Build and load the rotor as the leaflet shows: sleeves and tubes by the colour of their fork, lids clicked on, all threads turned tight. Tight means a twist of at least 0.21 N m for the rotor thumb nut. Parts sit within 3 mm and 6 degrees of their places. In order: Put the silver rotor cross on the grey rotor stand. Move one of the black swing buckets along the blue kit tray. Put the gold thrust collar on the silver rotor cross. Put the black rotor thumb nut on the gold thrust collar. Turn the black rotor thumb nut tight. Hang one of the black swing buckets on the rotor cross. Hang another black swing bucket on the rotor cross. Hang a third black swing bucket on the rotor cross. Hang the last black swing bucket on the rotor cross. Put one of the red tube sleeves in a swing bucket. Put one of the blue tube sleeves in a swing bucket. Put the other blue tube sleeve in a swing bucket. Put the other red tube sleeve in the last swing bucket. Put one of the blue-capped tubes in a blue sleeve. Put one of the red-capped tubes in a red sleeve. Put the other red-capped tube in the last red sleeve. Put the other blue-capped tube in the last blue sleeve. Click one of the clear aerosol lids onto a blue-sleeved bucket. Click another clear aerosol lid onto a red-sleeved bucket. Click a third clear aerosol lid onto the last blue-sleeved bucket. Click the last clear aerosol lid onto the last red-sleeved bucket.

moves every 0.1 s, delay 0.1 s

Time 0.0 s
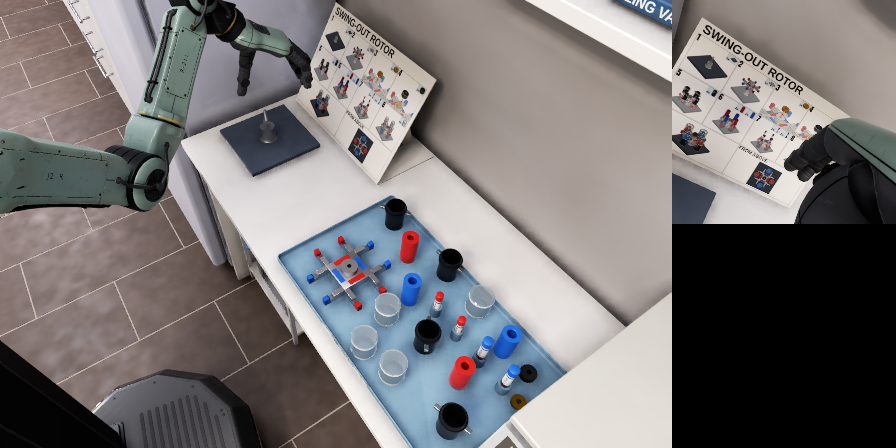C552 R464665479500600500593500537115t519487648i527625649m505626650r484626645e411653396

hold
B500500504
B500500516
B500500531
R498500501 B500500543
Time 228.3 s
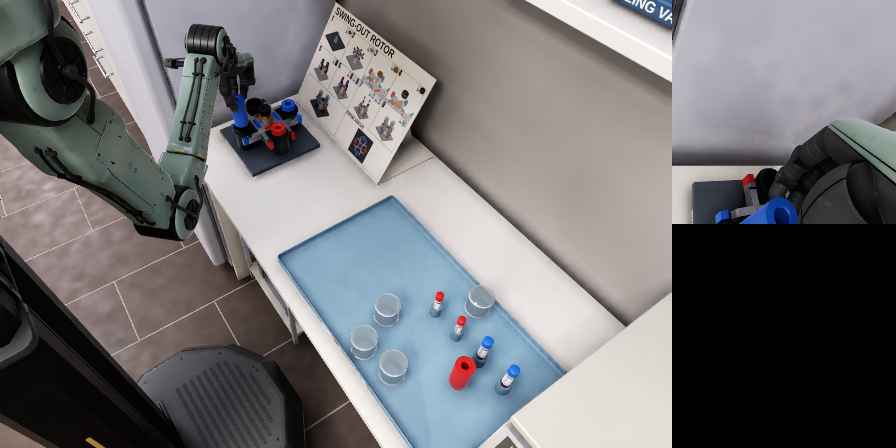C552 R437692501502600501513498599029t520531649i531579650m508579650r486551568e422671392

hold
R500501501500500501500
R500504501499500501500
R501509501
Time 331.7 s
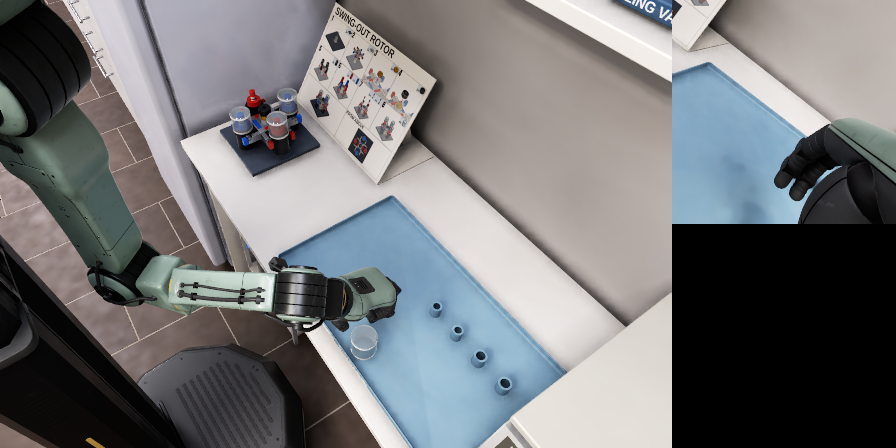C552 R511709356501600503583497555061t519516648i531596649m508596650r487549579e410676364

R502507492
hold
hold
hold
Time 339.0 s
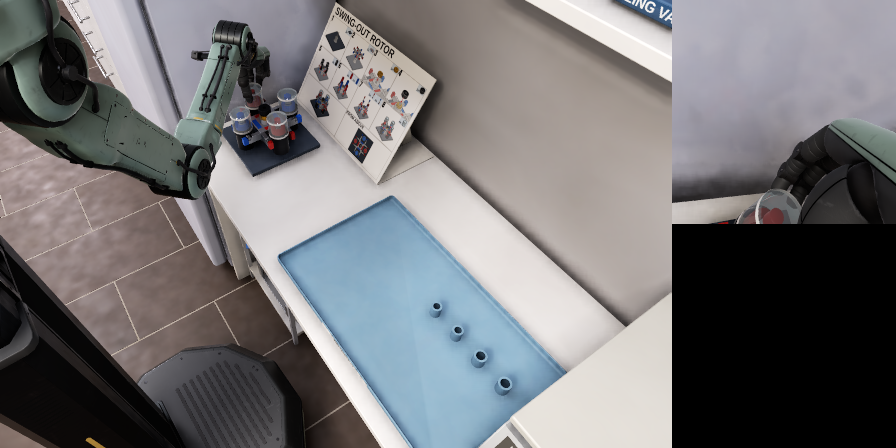C552 R442704525499600503513497599043t519524648i531586650m508586649r487551568e426663410

R500508500
R500511500
R500514500
R500516500
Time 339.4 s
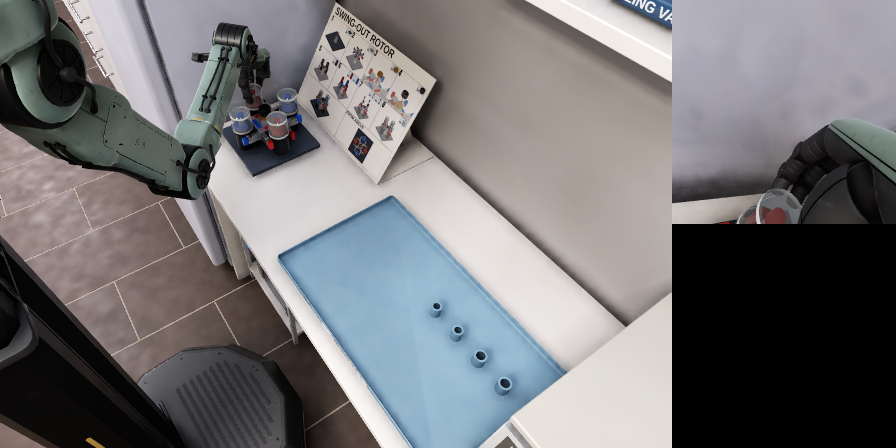C552 R442704526499600504513496599043t519523648i531586650m508585649r487551568e426663411

R500516500
hold
hold
R500507500t501513498i499494499m500494499
R500500500t500501500i500500501m500500501
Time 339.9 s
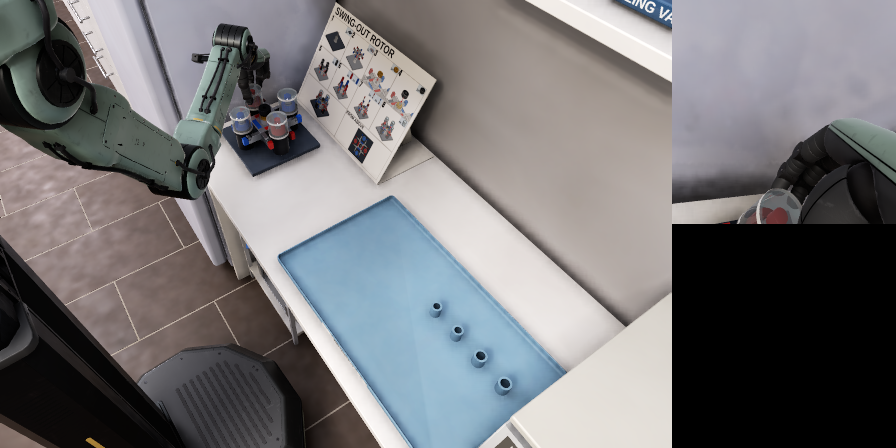C552 R442705526499600504513496599043t519523648i531585649m508585649r487551568e426663411

R500499500t500499500i500501500m500501500
hold
Rt500500499i500501500
R500498500t500499500i500501500m500501500
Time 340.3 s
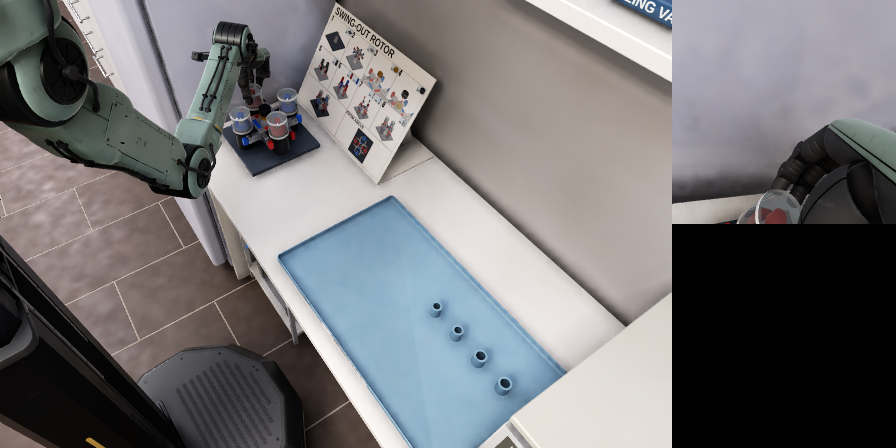C552 R442704526499600503513497599047t519521648i531587650m508587649r487551568e426663411

R500489501t500496500i500505500m500505500r500500501
R502479499t500493500i500509500m500511500r500498506
R508474492t500491500i500512500m500513500r500499506
R517474484t500490500i500512500m500512500r500499507
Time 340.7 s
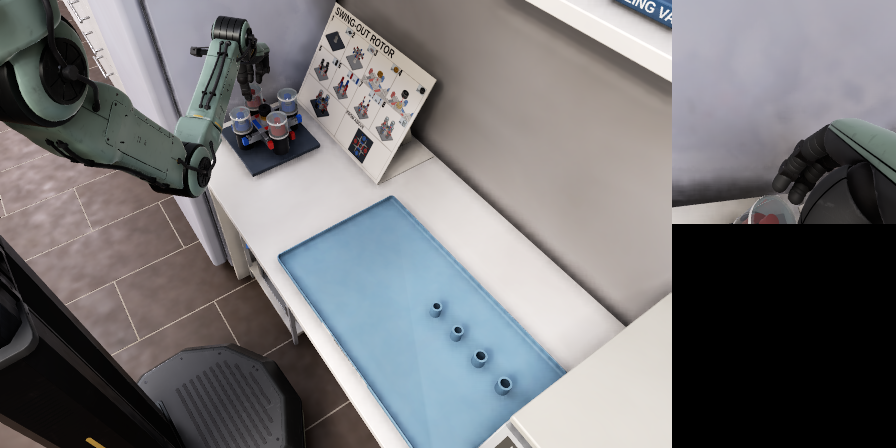C552 R443698525499600503513497599060t519515648i531595650m508595649r487549572e427663411

R528480474499499500500t500490500i500511500m500510500r500499506
R537488467498500500500t500490500i500510500m500509500r500499505
R538493466498500500500t500494500
R534495469498500500500
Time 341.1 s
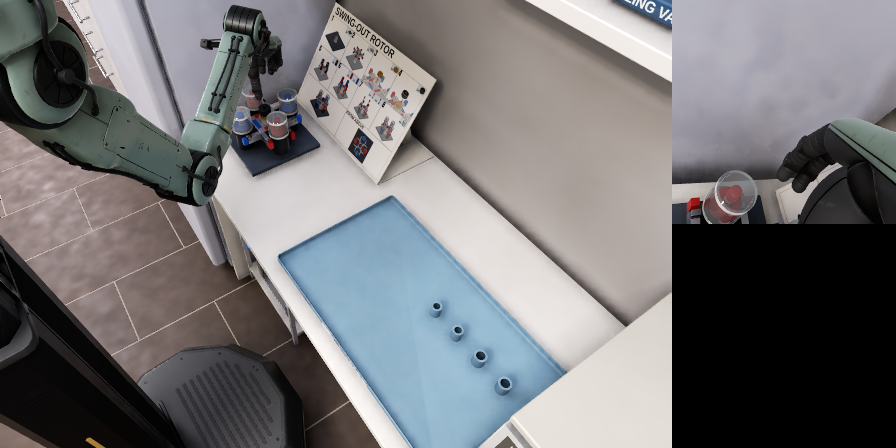C552 R454690515499600503513498599084t519504648i531608650m508607649r487548578e430665407

R527497475
R519498481
R510498490
hold
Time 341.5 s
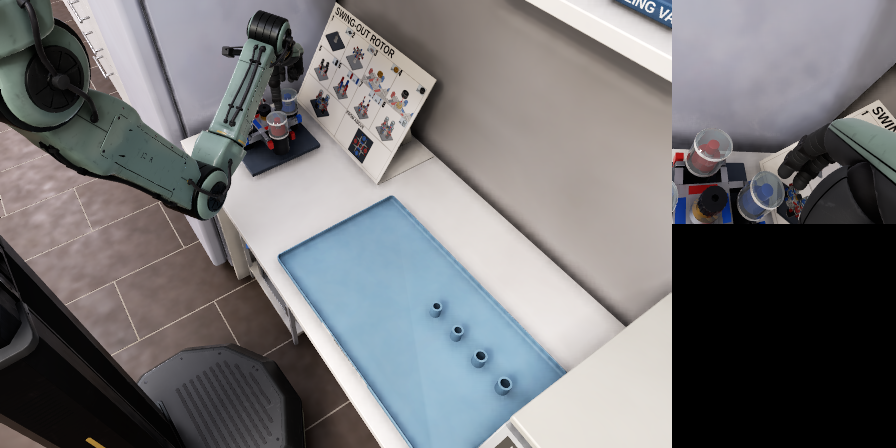C552 R466688504499600501513499599090t519501648i531611650m508610649r487548579e434666401

hold
hold
hold
hold
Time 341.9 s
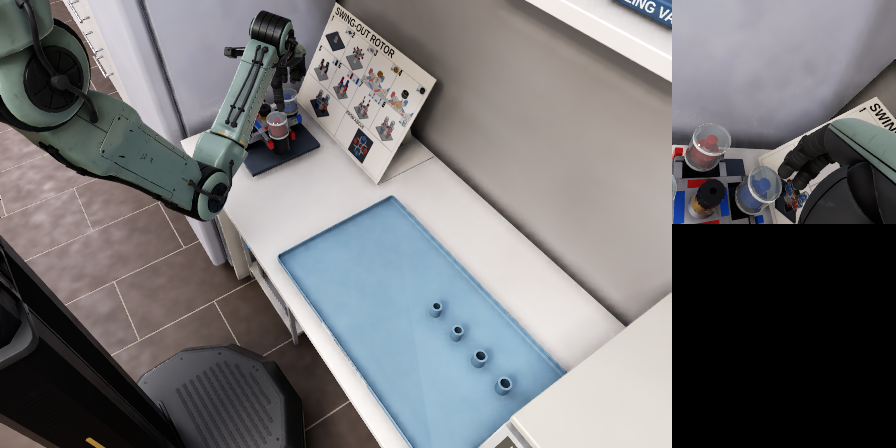C552 R467688503500600501513499599090t519501648i531611650m508610649r487548579e435666401

hold
hold
hold
hold
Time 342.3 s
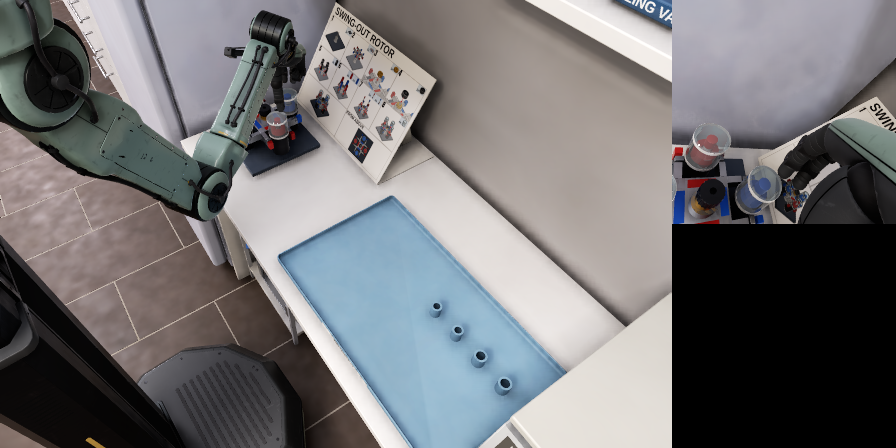C552 R467688503500600501513499599090t519501648i531611650m508610649r487548579e435666401

hold
hold
hold
hold
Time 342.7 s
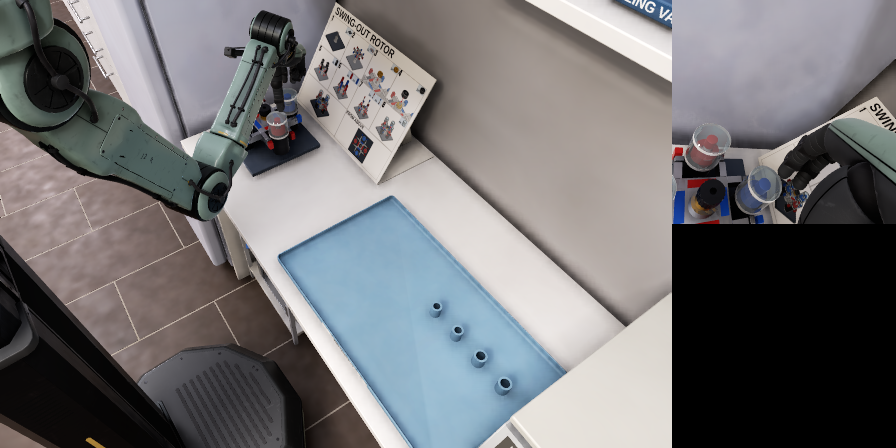C552 R467688503500600501513499599090t519501648i531611650m508610649r487548579e435666401

done
